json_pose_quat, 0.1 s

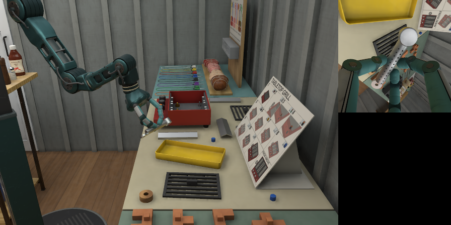R 309 -528 168, 19 -71 -68, 2 -69 72, 18, tips 0 -24 152, 12 7 149, -12 7 149. Base. Camera -243 -1332 627, 56 73 -39, 79 -62 -3
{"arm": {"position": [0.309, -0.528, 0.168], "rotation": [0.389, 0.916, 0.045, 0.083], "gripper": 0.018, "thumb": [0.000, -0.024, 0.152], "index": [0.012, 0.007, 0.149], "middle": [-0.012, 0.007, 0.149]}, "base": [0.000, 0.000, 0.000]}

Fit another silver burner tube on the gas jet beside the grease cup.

{"arm": {"position": [0.312, -0.526, 0.168], "rotation": [0.389, 0.916, 0.045, 0.082], "gripper": 0.003, "thumb": [0.000, -0.013, 0.148], "index": [0.007, 0.005, 0.146], "middle": [-0.007, 0.004, 0.146]}, "base": [0.049, 0.002, 0.082]}
